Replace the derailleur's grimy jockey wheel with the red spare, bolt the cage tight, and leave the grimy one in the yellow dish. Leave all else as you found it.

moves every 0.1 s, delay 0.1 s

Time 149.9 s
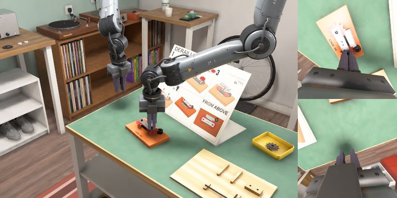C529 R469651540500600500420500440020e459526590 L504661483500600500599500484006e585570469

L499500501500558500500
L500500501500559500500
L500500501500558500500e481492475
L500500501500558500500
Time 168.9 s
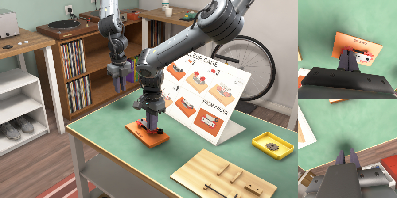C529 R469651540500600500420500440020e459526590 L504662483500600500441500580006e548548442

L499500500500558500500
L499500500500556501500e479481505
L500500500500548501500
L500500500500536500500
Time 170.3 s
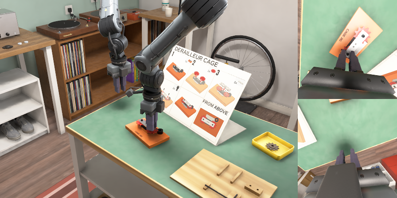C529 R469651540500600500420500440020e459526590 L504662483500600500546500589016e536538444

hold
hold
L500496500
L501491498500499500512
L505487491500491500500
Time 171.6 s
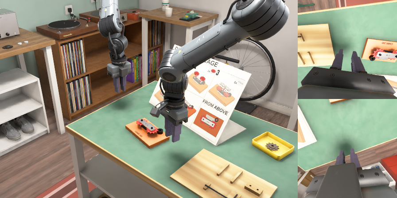C529 R469651540500600500420500440020e459526590 L524654454500600500438500578028e563536415

L529504456500450500500e543496481
L529505457500450500500e542497486
L529506458500451500500e540497490
L528507459500453500500e535497493
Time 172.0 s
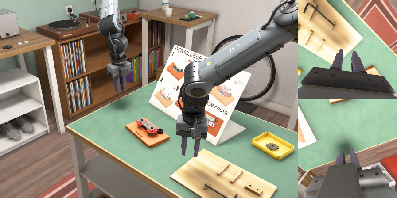C529 R469651540500600500420500440020e459526590 L537655434500600500401500512028e582535406

L527509460500455500500e530497495
L525509463500457500500
L522509466500461500500
L517507474499471500500
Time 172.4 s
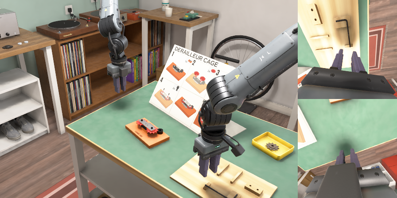C529 R469651540500600500420500440020e459526590 L548659417500600500416500446028e596534404

L511504484499481500500
L504502493500491500500
L501501498
hold
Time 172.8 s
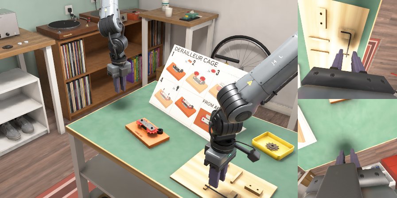C529 R469651540500600500420500440020e459526590 L553661411500600500432500427028e601534404

hold
L500504500500500500488
L499509500
L499515501
L500519500
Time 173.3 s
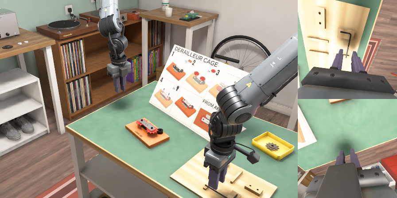C529 R469651540500600500420500440020e459526590 L552663411500600500432500427028e600535405

L500518500
L500513500
L500508499
L500504500
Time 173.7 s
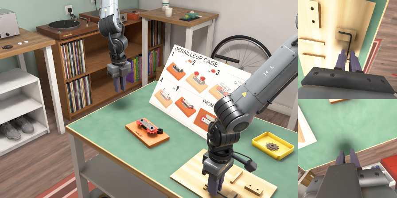C529 R469651540500600500420500440020e459526590 L552671411500600500432500427016e596540409

hold
hold
L500500499500500500484
hold
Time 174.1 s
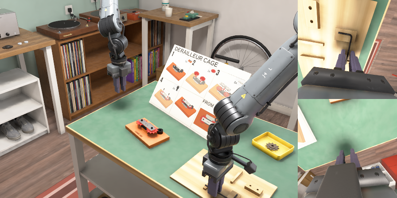C529 R469651540500600500420500440020e459526590 L552671411500600500432500427016e596541409

hold
hold
hold
hold
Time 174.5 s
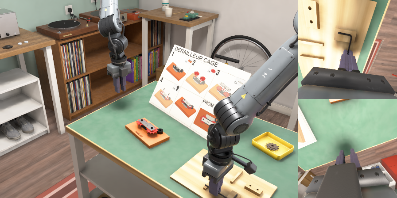C529 R469651540500600500420500440020e459526590 L552671411500600500432500427003e596541409

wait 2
R502499496498497499500 L500496500
R504498491496493498500e498496497 L499490502
R508498484494487497500 L495485508502505502500
R511497478491482496500 L490483518504512503500
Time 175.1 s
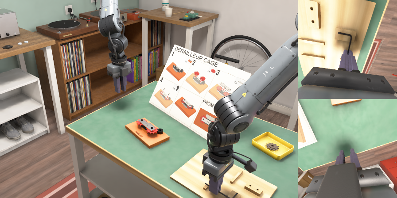C529 R470651538501600497423499436020e458525590 L552669411500600500432500427003e597539408

R513496475489479496500 L483485532506520505500
R512495474488478497500 L475487545509527508500
R513496474488478498500 L471488550510531510500e489498498
R513496474487479498500 L471489552509532512500e486500500
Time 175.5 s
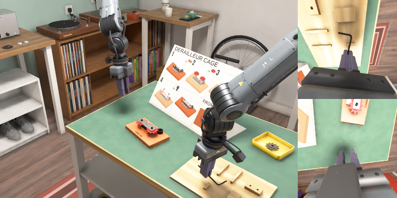C529 R475649526511598482449490414020e458524587 L543662427492599513410499455003e596536406

R513495474486479499500 L470489553508532514500e487502502
R513495475486479500500 L471489553507531516500e487504504
R514495473485479501500e503507499 L471488552507531517500
R513495473485480502500 L471488551506530518500
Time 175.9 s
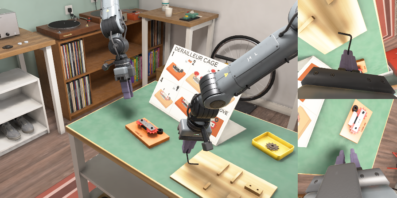C529 R481647516519593469475474407020e457524585 L531657448482594528402483496003e591537407

R513495475485481503500 L470488552505529520500
R512494474484481504500 L472488551503528521500
R513495475483481504500 L474489548502525521500
R513494474483482504500 L474489545502523520500
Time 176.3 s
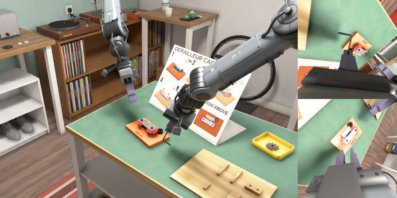C529 R487645504527585455505452413020e459527583 L518652471473585545419454537003e583541410

R512495476484484505500 L476490542502521520500e479506512
R511495477484485506500 L478490538501519519500
R509496483488489504500e506509497 L484493529500514515500
R505497489492494503500e505508502 L490495518500508510500
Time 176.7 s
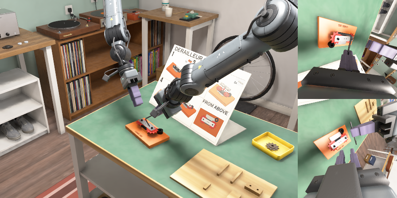C529 R492643493535574443531433432020e460530579 L507648490465574558453433557003e575544416

R502499496496497502500e503504502 L496498508500504504500
hold
hold
R500500500
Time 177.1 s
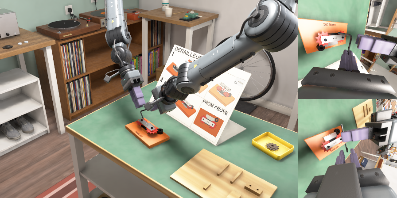C529 R494642490537571440537429440020e462532579 L505646495464571560464430561003e572544418

hold
hold
R501502499
R502504497
R504506495
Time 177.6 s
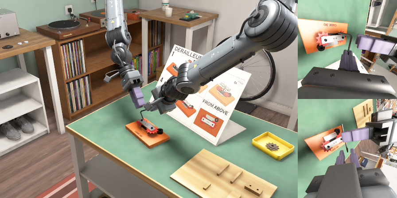C529 R494643490537571440537429440020e462532579 L505646495464571560463430561003e572544418

R505508493
R506510492
R505510493
R504507495
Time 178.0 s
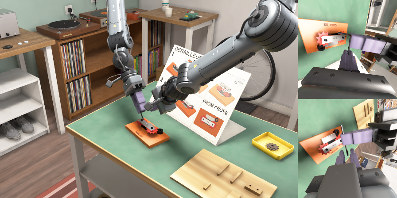C529 R496647487537571440537429440020e465537575 L505646495464571560463430561003e572544418

R502504497
hold
hold
R499500500500500500480
hold
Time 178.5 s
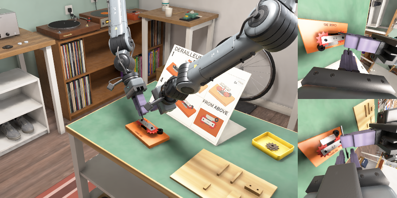C529 R497648486537571440537429440020e466537574 L505646495464571560463430561003e572544418

R500500500
hold
hold
hold
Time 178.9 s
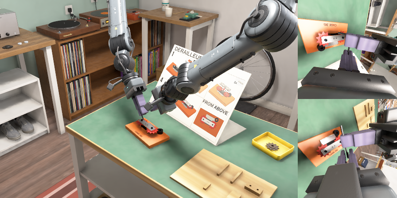C529 R497648486537571440537429440006e466537574 L505646495464571560463430561003e572544418

hold
hold
L500500500500500500511
hold
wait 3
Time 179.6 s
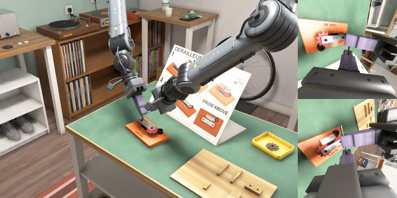C529 R497648486537571440537429440003e466537574 L505646495464571560463430561004e572544418

hold
hold
hold
L501497497
L503493494
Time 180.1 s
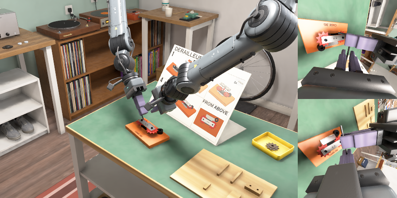C529 R497648486537571440537429440003e466537574 L505646495464571560463430561014e572544418

R500500500501499502500 L506490488501500501500
R500501502501496505500 L508491484501500501486
R499502505503489512500 L509502477501500500500
R498503509505482520500e492487488 L509515472502500501500
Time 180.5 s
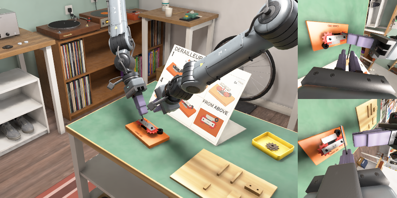C529 R497648487535574442544433441003e465537573 L508643489463570561464429560014e576541414

R496503511507477524500e493489488 L508524469
R498504514509473525500e496491485 L508529470502500501500
R497503513511470524500e498490477 L504529477502500501500
R496502513513469522500e501490472 L501528487501500501500
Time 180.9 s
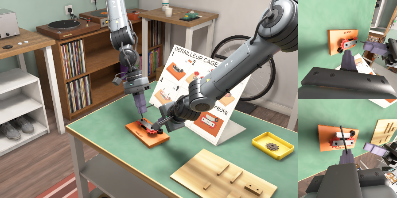C529 R495650493521592466587467464003e462531565 L511656475462567563465426558000e578545415

R496502514514468520500e504492468 L496525499
R496502515514468518500e508496469 L494522508
R496503513514472514500e511499470 L495516509
R497503509512477510500e512502473 L497511506
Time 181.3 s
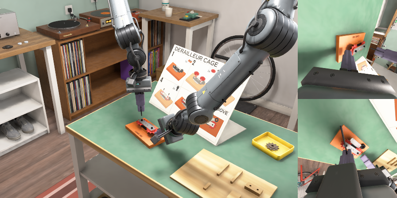C529 R493651499505600492600495505003e465528552 L509665477462567564466426557000e574551424

R499504504508486506500e510505485 L498505502
R501504503504494502500e507507495
hold
R500501500500499500500
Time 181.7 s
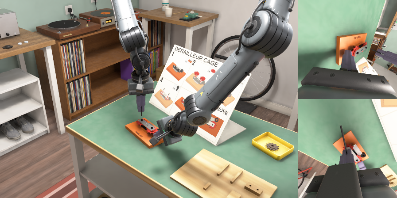C529 R493652500500600500598500519003e468530548 L509666477462567563466426558000e573552426

L500500500
hold
R500500500500501500500
R500503500500502500500 L500501500
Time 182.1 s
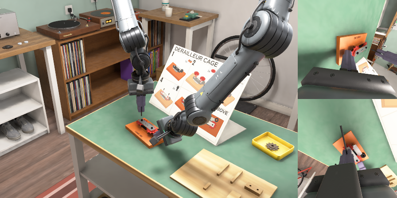C529 R493652500500600500598500519003e468530548 L509666477462567563466426558000e573552426

R501506500500503500500 L500502500
R502508499500504500500 L500503500
R502507499500504500500 L500504500
R501505499500503500500 L500503500
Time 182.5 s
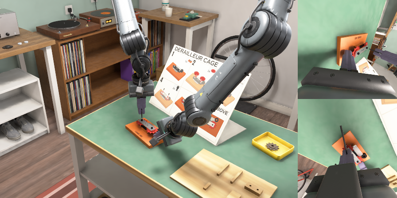C529 R494655500500600500599500514003e470532548 L509667477462567564466426558000e573552427

R500504500500504500500 L500503500
R501503500500506500500 L500503499
R501502500500509500500 L500503500
R501501500500510500500 L500503500500500500500
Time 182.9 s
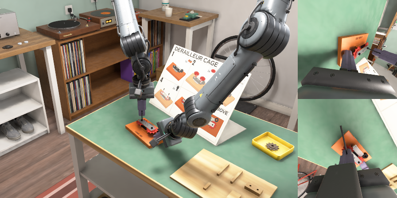C529 R494657500500600500600500506003e471534548 L509668477462567564466425557000e573553428

R501501501500510500500
R501501501500510500500
R501501500500509500500
R501501500500506500500
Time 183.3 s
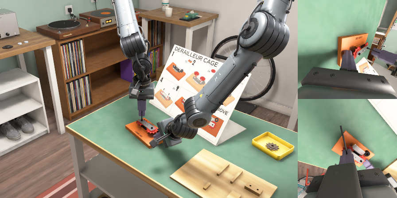C529 R494657500500600500599500489003e472536550 L509668477461566564466425557000e573553428

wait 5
R501500500
hold
hold
R501501500
R501502499500501500500
R502502499500511500500
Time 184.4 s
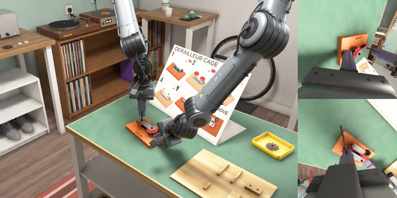C529 R495657500500600500599500487003e472537550 L509668477461566564466425557000e573553428

R503502499500522499500
R503502498500532499500
R504502498500539500500
R504502497500542500500
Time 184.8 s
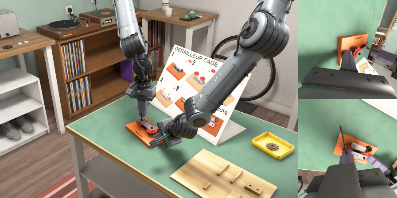C529 R495657499500600500591500459003e473540552 L509668477461566564466425557000e573553428

R504502496500545500500
R503502496500546500500
R503502495500545500500
R502502495500543500500
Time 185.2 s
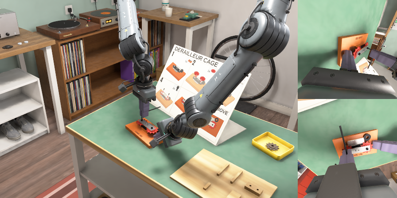C529 R497657498500600500549500413003e477546557 L509668477461566564466425557000e573553428

R501502495500541500500
R501502496500536500500
R500502496500531500500
R500502496500529500500
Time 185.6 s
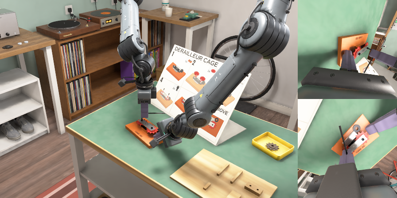C529 R497657497500600500490500401003e482552561 L509668477461566564466425557000e573553428

R500502497500527501500
R500502498500519500500
hold
R500502499
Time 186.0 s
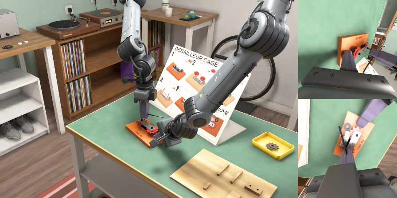C529 R497657496500600500464500407004e484553563 L509668477461566564466425557000e573553428

hold
hold
R500502499501500500500
R500501500501496500500
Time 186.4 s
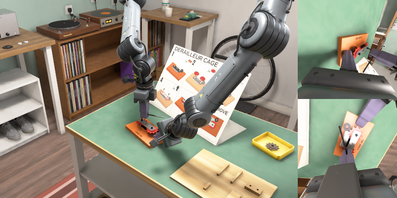C529 R497657496500600500463500407004e484553563 L509668477461566564466425557000e573553428

R500500500500490500500
R501498501500485500500
R501494501500486500500
R501490500500488500500
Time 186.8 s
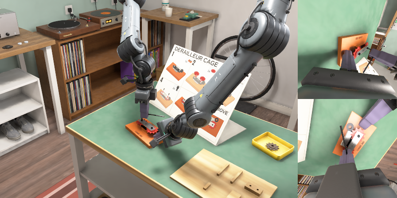C529 R497657496500600500478500403003e483552562 L509668477461566564466425557000e573553428

R501490498500482500500
R502491495500472500500
R505494493500460500500
R506496491500451500500e491483477
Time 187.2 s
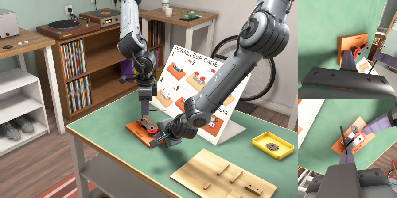C529 R498653495500600500508500400003e480549560 L509668477461566564466425557000e573553428

R507497491500447500500
R506497490500445500500
R507498491500445500500
R506498491500446500500
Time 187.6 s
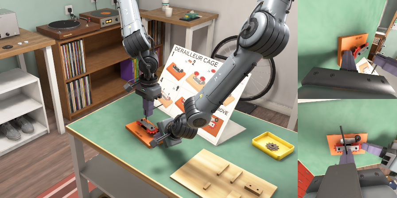C529 R501652491500600500577500437003e477542549 L509668477461566564466425557000e572553428

R506499492500452500500
R505501493500461500500
R503502496500475500500
R501503498500488500500
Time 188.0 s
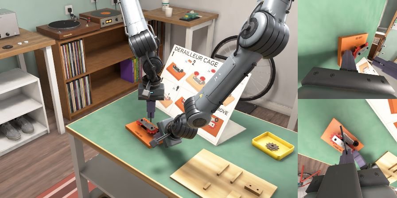C529 R504652487500600500600500509003e478535539 L509668477461566564466425557000e572553428

hold
hold
hold
R501503500500503500500
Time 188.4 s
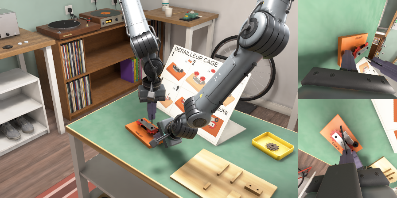C529 R504652486500600500599500515003e478535538 L509668477461566564466425557000e572553428

R501507500501506500500
R501508500501507500500
R501507499500507500500
R500505499499506500500
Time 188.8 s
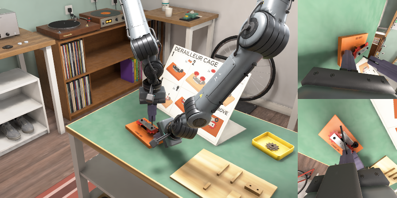C529 R504655486500600501600500508003e480537538 L509668477461566564466425557000e572553428

R500504500500504500500
R500503501500506500500
R501502500500509500500
R501501501500510500500
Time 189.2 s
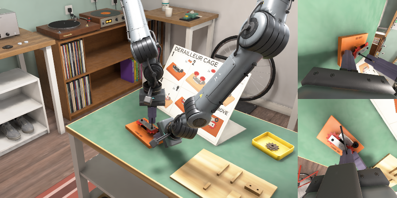C529 R504656486500600500600500499003e481539538 L509668477461566564466425557000e572553428

R501501501500510500500
R501502500500510500500
R501502500500509500500
R501502501500505500500
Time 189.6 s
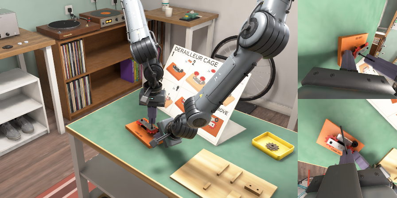C529 R505657486500600500598500482003e482541540 L509668477461566564466425557000e572553428

hold
hold
R500501501500497500500
R500501501500493500500
